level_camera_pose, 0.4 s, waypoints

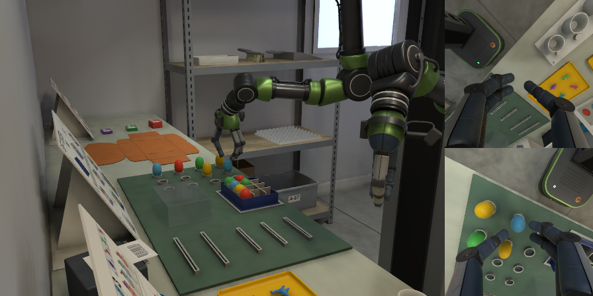R 11 388 1293, 0 100 -1, 81 -1 -59, 33, tips 0 -25 145, 12 24 147, -12 25 147. L 279 285 680, 0 100 0, -45 0 -89, 16, tips 0 17 146, 12 -16 146, -12 -16 146. Base. Camera 1266, 0 27 96, 100 2 0
R503597573500600499581499441033t500500500i500500500m500500500 L570571420500600500455500411016t500500500i500500500m500500500 B500500500

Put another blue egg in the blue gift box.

R502599574500600500580500440034 L570571420500600500455500411015
